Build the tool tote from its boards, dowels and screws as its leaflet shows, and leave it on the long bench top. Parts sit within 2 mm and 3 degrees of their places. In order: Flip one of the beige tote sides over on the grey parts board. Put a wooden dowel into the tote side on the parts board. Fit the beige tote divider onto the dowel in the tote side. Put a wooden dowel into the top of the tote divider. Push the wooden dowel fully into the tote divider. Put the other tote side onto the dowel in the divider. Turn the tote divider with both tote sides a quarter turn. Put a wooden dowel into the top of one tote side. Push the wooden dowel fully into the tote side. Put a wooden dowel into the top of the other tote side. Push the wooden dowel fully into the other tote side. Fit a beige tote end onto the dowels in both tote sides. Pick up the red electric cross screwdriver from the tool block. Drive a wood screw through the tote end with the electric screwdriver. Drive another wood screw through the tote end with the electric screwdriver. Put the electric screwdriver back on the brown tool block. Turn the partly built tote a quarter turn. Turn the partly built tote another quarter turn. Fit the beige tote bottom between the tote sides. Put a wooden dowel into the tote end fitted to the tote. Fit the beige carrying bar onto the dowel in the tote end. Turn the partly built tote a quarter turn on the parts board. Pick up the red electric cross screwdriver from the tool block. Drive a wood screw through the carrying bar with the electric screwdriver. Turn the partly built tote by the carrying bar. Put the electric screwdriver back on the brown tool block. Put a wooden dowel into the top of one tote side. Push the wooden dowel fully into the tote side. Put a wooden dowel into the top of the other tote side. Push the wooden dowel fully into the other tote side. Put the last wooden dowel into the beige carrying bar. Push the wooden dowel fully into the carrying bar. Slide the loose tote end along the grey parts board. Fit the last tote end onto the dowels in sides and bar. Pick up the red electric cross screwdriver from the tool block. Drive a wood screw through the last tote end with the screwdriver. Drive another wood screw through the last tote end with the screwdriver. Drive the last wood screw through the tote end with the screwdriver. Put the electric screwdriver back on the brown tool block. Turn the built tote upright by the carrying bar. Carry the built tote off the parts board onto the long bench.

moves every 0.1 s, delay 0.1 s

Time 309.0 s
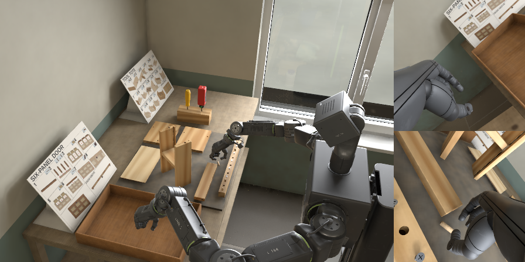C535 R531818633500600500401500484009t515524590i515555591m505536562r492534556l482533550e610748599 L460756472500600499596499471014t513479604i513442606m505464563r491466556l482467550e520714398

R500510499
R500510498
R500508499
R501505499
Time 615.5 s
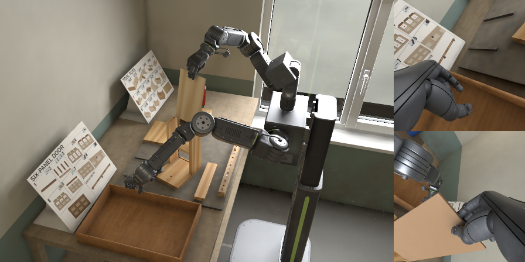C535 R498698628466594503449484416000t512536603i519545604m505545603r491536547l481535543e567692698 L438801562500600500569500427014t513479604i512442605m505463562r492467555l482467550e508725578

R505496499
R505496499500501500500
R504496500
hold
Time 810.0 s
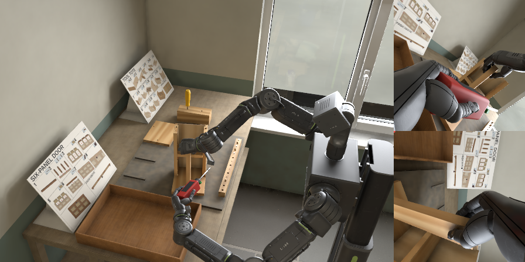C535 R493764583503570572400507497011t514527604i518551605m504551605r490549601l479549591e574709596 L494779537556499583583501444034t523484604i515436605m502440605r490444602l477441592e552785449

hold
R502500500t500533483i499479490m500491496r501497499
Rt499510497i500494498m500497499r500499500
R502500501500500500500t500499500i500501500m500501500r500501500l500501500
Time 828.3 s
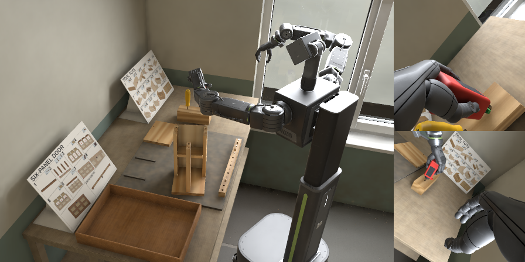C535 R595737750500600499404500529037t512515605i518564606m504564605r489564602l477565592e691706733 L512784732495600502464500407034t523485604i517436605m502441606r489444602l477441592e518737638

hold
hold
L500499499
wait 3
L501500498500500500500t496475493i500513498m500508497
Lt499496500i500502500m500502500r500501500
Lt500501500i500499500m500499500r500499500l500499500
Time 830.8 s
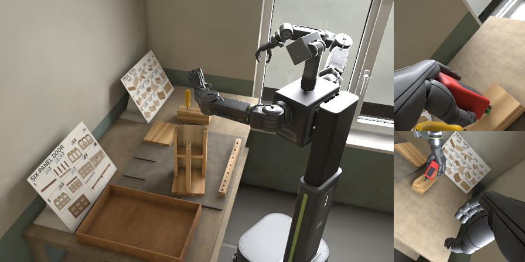C535 R595737750500600499404500529037t512515605i518564606m504564605r489564602l477565592e691706733 L512784732495600502464500407057t512492605i518419606m503426605r489426602l477425591e518737638

L501483498t499497500i500504500m500504500r500503500l500503500
L500475498t502495500i500504500
L500469497t502507500i500502499m500496500r500496500l500497500
L500467498t502510499
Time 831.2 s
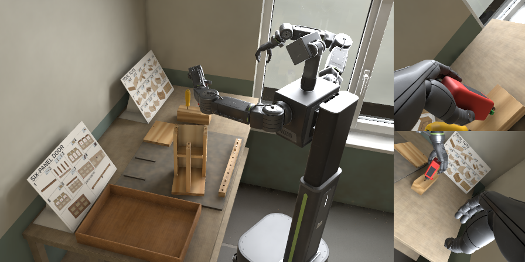C535 R595737750500600499404500529037t512515605i518564606m504564605r489564602l477565592e691706733 L512778733495600503464501407050t512489605i518424606m504430605r489429602l477428592e517735637

L501467498t501509499
L501472498t500503500l500498499
L500478498
L500486498
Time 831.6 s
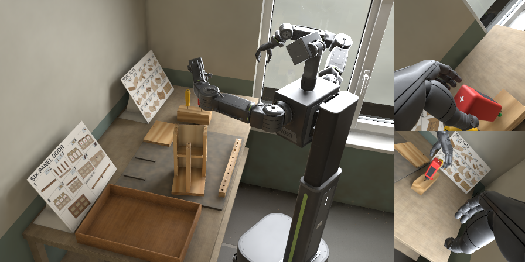C535 R595737750500600499404500529037t512515605i518564606m504564605r489564602l477565592e691706733 L512768732495600503464501407063t512499604i518424605m503424605r489423602l477423591e517730637

L500492498t500499500l500501500
Ll501501501
hold
hold
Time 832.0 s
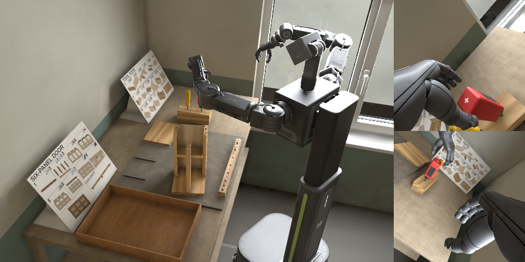C535 R595737750500600499404500529037t512515605i518564606m504564605r489564602l477565592e691706733 L512765732495600503464501407062t512498605i518424605m503424605r489423602l477423591e517729638

L497496493500498499500l500499500
L493493486500496499500e493494488
L485488474500492499500
L479485463500489499500
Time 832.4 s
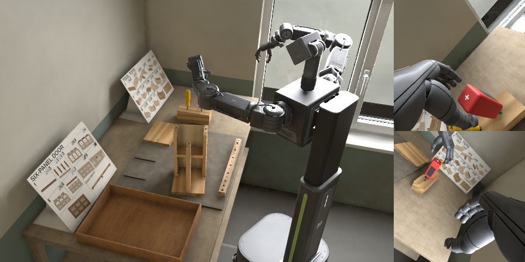C535 R595737750500600499404500529037t512515605i518564606m504564605r489564602l477565592e691706733 L511764731496600502466501406062t512498605i518424605m503424605r489423602l477422591e516728636

L473485453500485499500
L469488446500483499500
L467493442500482499500e483494442
L466496441500482499500
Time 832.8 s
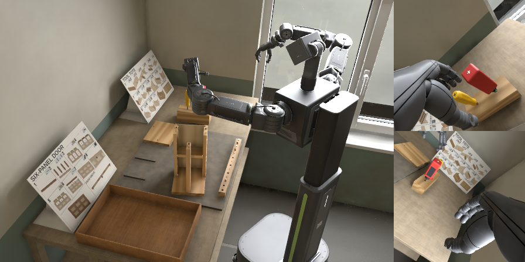C535 R595737749500600499404500529037t512515605i518564606m504564605r489564602l477565592e691706733 L501759715496600502484501401062t512498605i518424605m503424605r489423602l477422591e509725621

L466499441500481499500
L466499441500481499500
L466500441499481499500
L466500441499481498500
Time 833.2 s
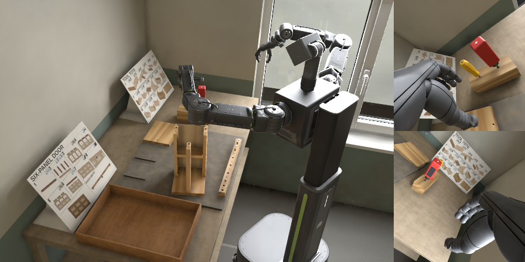C535 R595737749500600499404500529037t512515605i518564606m504564605r489564602l477565592e691707732 L489759695497600502506502400062t512498605i518424605m503424605r489423602l477422591e505724600

L466500442499481499500e503501455
L467500442500481499500e505499457
L466499442500482499500
L467499441500482499500
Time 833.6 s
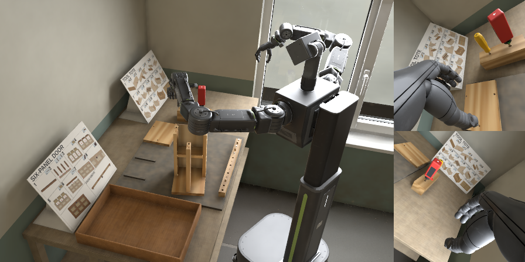C535 R595737749500600499404500529037t512515605i518564606m504564605r489564602l477565592e691706733 L477759675498600501529501404062t512498605i518424605m503424605r489423602l477422591e506725583

L466500441499482499500
L467501442499481499500
L467505443499481499500
L469511446500482499500
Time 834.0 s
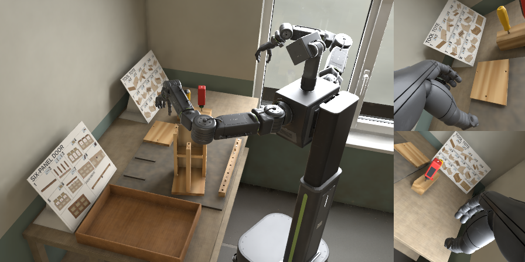C535 R595737749500600499404500529037t512515605i518564606m504564605r489564602l477565592e691706733 L465759655499600500549501413062t512498605i518424605m503424605r489423602l477422591e509726570

L472518450500484499500
L475522456500486499500
L481520466499489500500
L487515477499492500500
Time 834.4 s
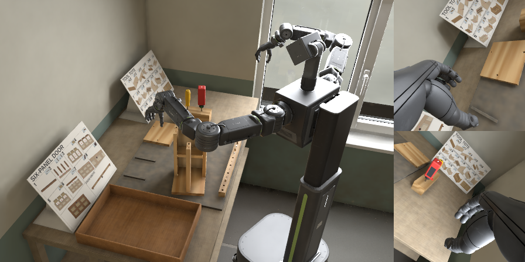C535 R595737749500600499404500529037t512515605i518564606m504564605r489564602l477565592e691706733 L455766638501600501565500424062t512498605i518424605m503424605r489423602l477422591e513728561

L494509488
hold
hold
hold
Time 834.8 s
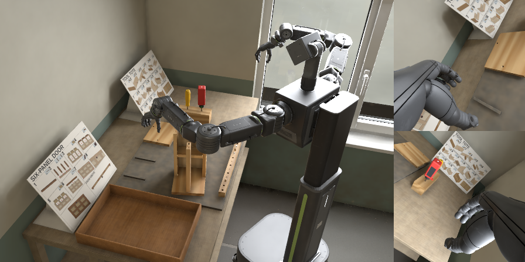C535 R595737749500600499404500529037t512515605i518564606m504564605r489564602l477565592e691706733 L452769634501600500569499427062t512498605i518424605m503424605r489423602l477422591e514729558

hold
hold
L502499501
hold
L502499501
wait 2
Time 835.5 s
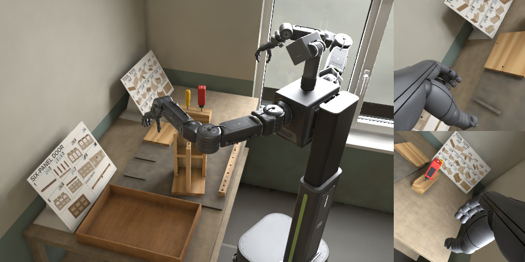C535 R595737749500600499404500529037t512515605i518564606m504564605r489564602l477565592e691706733 L452769634501600500568499427062t512498605i518424605m503424605r489423602l477422591e514729559

hold
B499501503
B496502512
B492505526
B487508542
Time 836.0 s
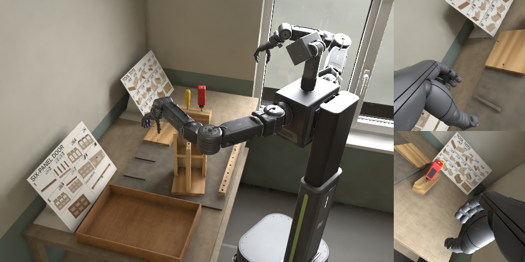C535 R594737749500600499404500527037t512515605i518564606m504564605r489564602l477565592e689706733 L452769632501600500569499428062t512498605i518424605m503424605r489423602l477422591e514729556

B483510555
B479512566
B477513573
B476514576
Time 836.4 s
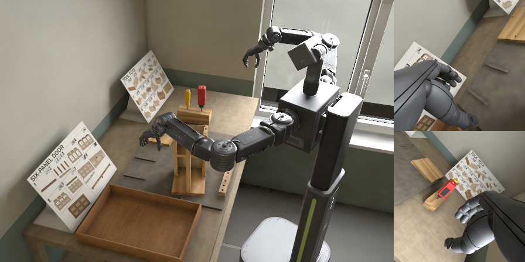C535 R574737731500600499401500510037t512515605i518564606m504564605r489564602l477565592e674706732 L455769592501600500581499441062t512498605i518424605m503424605r489423602l477422591e527729533

B476514577
B477513574
B478512568
B481511559
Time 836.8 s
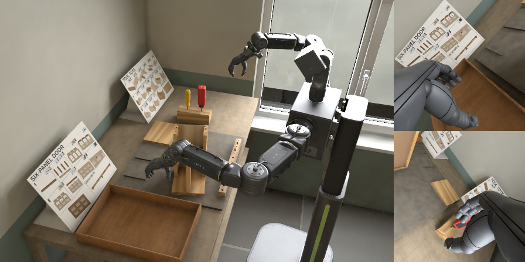C535 R554737705501600500401500489037t512515605i518564606m504564605r489564602l477565592e651706728 L467769544501600500591499459062t512498605i518424605m503424605r489423602l477422591e550729501

B485509547
B490506533
B495503518
hold
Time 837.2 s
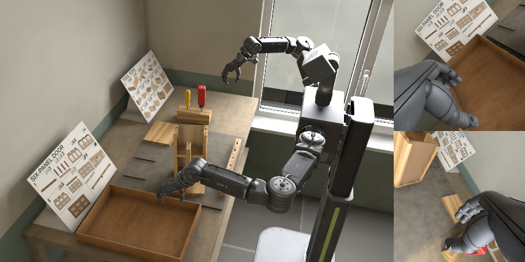C535 R546736688500600500403500477037t512515605i518564606m504564605r489564602l477565592e637706722 L479769517501600501596499471062t512498605i518424605m503424605r489423602l477422591e569729484

hold
hold
hold
hold
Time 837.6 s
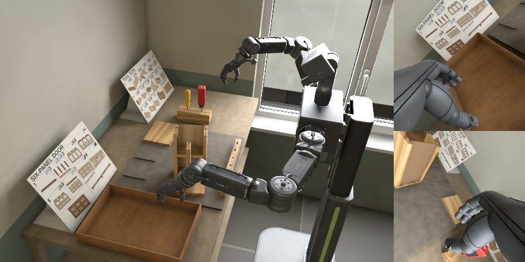C535 R545737689501600499403500476037t512515605i518564606m504564605r489564602l477565592e636706722 L479769518501600500596499471062t512498605i518424605m503424605r489423602l477422591e571729483

hold
hold
hold
hold
